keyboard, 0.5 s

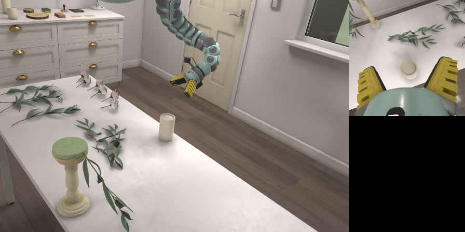R 73 530 1245, -71 59 -38, -48 -1 88, 87. Camera 773, 5 47 88, 99 -11 0

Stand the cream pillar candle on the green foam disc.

> f43
